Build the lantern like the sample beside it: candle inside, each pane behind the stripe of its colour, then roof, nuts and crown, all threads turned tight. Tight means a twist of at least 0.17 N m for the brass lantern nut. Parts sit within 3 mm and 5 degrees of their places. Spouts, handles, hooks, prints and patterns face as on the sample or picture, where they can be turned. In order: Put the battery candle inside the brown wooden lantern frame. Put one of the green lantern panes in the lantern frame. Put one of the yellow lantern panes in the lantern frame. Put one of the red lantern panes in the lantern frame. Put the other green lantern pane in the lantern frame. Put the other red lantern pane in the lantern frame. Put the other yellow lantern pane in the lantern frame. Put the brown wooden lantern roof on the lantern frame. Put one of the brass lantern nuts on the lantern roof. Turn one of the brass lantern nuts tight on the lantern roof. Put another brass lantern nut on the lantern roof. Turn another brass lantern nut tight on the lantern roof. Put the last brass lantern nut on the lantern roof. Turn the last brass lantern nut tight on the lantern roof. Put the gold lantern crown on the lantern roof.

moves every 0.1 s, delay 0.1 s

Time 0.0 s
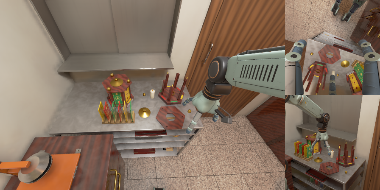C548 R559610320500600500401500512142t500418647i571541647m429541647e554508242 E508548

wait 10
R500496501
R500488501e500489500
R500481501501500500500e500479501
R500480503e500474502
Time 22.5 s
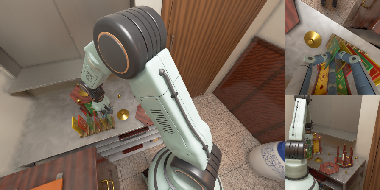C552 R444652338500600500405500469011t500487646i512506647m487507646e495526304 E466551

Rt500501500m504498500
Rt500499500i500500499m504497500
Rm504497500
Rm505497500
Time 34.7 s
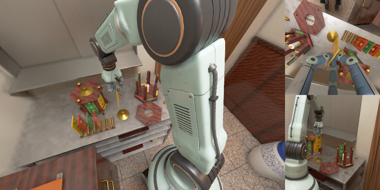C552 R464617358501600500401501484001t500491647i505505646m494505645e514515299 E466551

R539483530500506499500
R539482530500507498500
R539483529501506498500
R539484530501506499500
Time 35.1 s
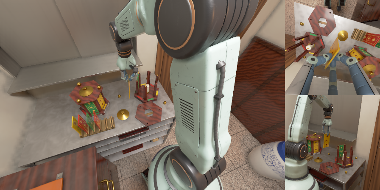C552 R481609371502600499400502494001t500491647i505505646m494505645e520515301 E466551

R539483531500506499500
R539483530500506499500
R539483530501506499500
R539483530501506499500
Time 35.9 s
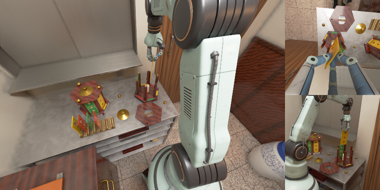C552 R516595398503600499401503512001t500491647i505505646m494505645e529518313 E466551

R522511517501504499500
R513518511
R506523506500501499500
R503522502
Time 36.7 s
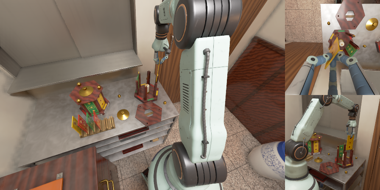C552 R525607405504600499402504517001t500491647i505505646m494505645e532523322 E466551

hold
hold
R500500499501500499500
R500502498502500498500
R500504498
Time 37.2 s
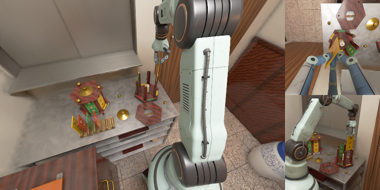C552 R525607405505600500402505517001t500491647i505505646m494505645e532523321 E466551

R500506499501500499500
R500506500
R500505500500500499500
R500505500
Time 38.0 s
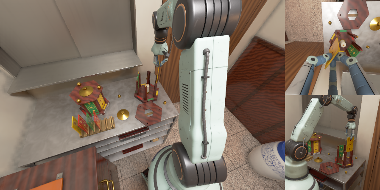C552 R525612405507600501402507517001t500491647i505505646m494505645e531523321 E466551

hold
R500508500
R500517500
R500526500
R500534500
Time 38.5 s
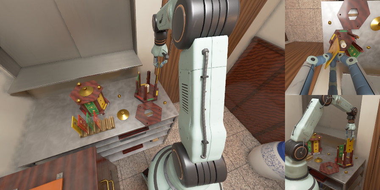C552 R525615405507600501402507517001t500491647i505505646m494505645e531524322 E466551

R500537500
R500537500
R500538500
R500537500
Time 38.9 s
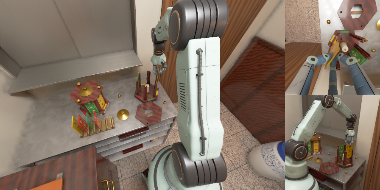C552 R525631405507600501402507517001t500491647i505505646m494505645e530528327 E466551

R500530500
R500524500
R500516500
R500510500t500512494i489492492m511492493
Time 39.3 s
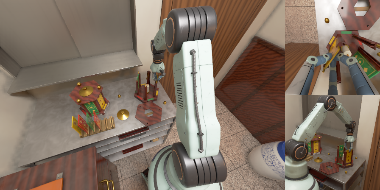C552 R525644405507600501402507517001t500491647i505505646m494505645e529533332 E466551

R500505500t500504498i496497498m504497498
Rt500499500i501500500m499501500
Rt500497500i502501500m497501500
Rt500496500i504502500m496502500
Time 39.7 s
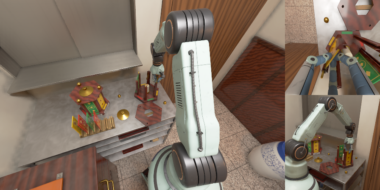C552 R525647405507600501402507517003t500489647i506506646m493506645e529534333 E466551

Rt500494499i507502500m496501501
Rm496501501
Rt500498499m497501501
Rm497501501
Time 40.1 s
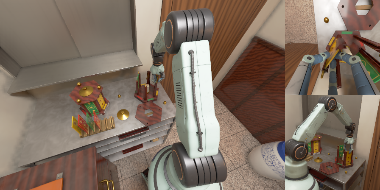C552 R525647405507600501402507517014t500483647i512508646m489508646e529534333 E466551

Ri501500500
hold
Ri501500500
hold
R500499500
R500491500
R500480500
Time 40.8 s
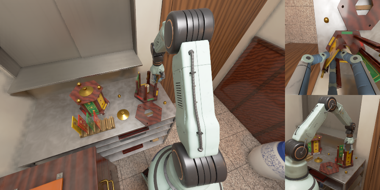C552 R525647404507600501402507517017t500483646i514508646m486508647e529534333 E466551

R500467500
R500457499
R499451499
R497448498
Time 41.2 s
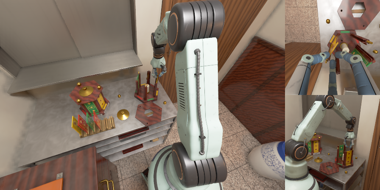C552 R525631404507600502402507517017t500483646i514508646m486509647e530529328 E466551

R490451493499498500500
R481459486499497501500
R470473479499496501500
R462487473499495501500
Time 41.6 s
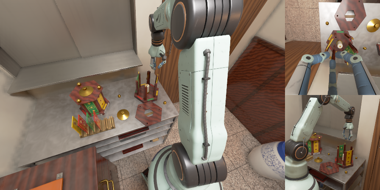C552 R519611400506600501401506514017t500483646i514508646m486508647e530522319 E466551

R459500471499494501500
R459508471500494501500
R459512470500494501500
R459513470499494501500i501500500m499500500
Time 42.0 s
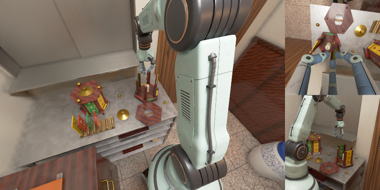C552 R501612387505600502400505505017t500483646i514508646m486508647e525518310 E466551

R459512471499495501500
R458513471499495501500
R459513471499494501500
R460512471499494501500t500499500
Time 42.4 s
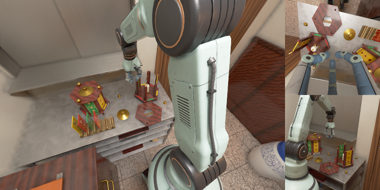C552 R483617374505600501400505497018t500483646i515508646m485509647e520517306 E466551

R459512471499494502500
R459513470499494502500
R460513471500495501500
R460513471500495501500m499501500
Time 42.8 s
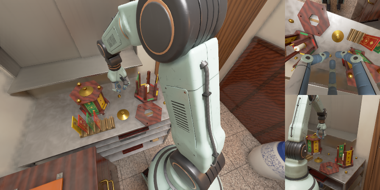C552 R465623361503600501401503488019t500482646i515508646m485509647e514517303 E466551

R459512471499494502500
R459512471499494502500
R459513471500494501500
R459512471500494501500
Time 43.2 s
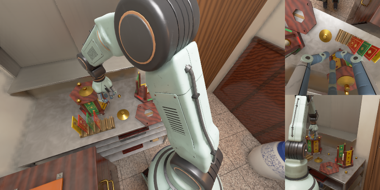C552 R448628348502600501402502479019t500482646i515508646m484509647e505520301 E466551

R459512471499494502500
R462514472499495502500t500499500i501501500
R470518478500496501500
R479522485500497501500
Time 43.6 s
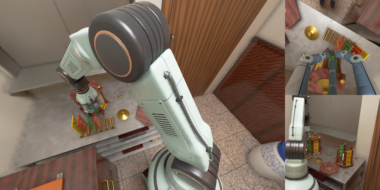C552 R431635335501600501404501471020t500482646i516509646m484509647e496524299 E466551

R489522493
R496520498
R499512499
hold
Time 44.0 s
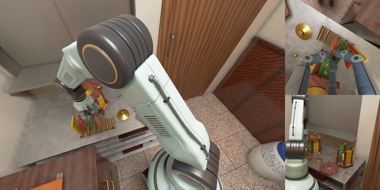C552 R426643332500600501405500470021t500481646i516509646m484509647e489529300 E466551

hold
hold
R501508500
R501516499499499500500t500504500i496498500m505497500
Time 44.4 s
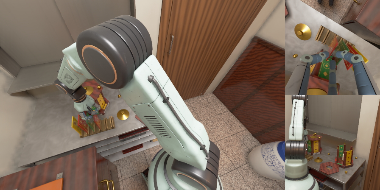C552 R426644332500600501405500470021t500481646i516509646m484509647e489529300 E466551

R501518499
R500515500t500504500i496498500m505497500
R500508500t500504501i496497500m505497500
R500503500t500504501i496497500m505497500
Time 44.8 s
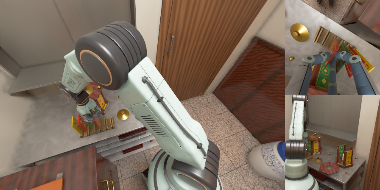C552 R427651332500600500405500469011t500486646i512507647m489507647e486532302 E466551

Rt500505500i496497500m505497500
Rt500501499i495497500m501499499
Rt500500499i495497500
Rt500502499m502498499
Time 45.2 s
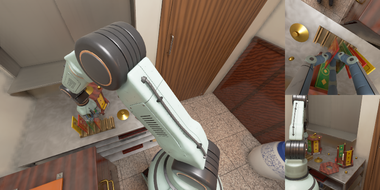C552 R427651332500600500405500469005t500487647i508505648m492505647e486532302 E466551

R500498500t500508497i493496495m509494496
R500489500t500513494i487492490m515491491
R501478501t500516492i483489487m519489487
R505467504500499500500i484490488m518489487
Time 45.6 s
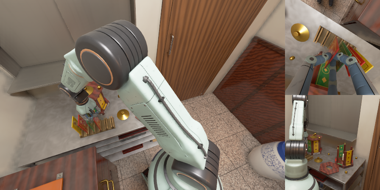C552 R427648332500600500405500469001t500489647i506504646m494504647e487531302 E466551

R511462510500497500500t500515492i484490488
R522465520500495499500
R532472528501493499500
R537479532501492499500
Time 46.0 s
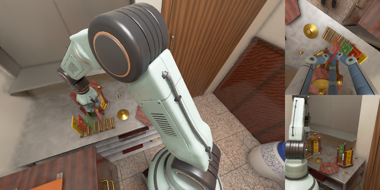C552 R432635337500600500406500465000t500489647i506504646m495504646e495525300 E466551

R538481533500491499500
R538481534500491499500
R538481534501491499500
R538482534501491499500
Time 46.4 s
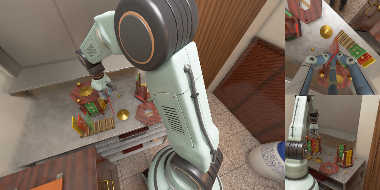C552 R450625353501600501413501451000t500489647i506504646m495504646e505520302 E466551

R538482533501491499500
R537482533501491499500
R538482533500491499500
R538481534500492499500
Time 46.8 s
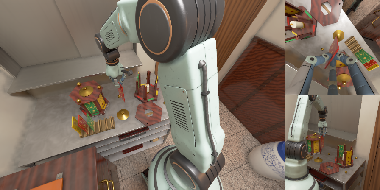C552 R467617368501600502420502440000t500489647i506504646m495504646e513518304 E466551

R538481533501492499500
R538481534501491499500
R537482533501491499500
R536483532501492498500
